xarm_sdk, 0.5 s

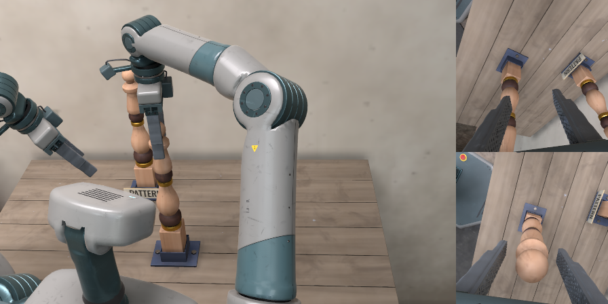R 523 134 359, 0 0 -100, 92 39 0, 77. L 441 291 331, 41 -29 -87, 59 81 0, 64. Base. Camera -401 -395 1075, 76 30 -58, 33 -94 -5
right.set_servo_cartesian([522.7, 134.3, 359.0, 180.0, -0.1, 112.9])
right.set_gripper_position(514)
left.set_servo_cartesian([441.2, 291.1, 331.3, 179.7, 30.0, 143.8])
left.set_gripper_position(425)
base.move(0.0, 0.0, 0.0)

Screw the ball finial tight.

right.set_servo_cartesian([517.4, 130.8, 423.4, 180.3, 0.5, 112.6])
left.set_servo_cartesian([440.8, 291.3, 331.2, 179.8, 30.0, 143.8])
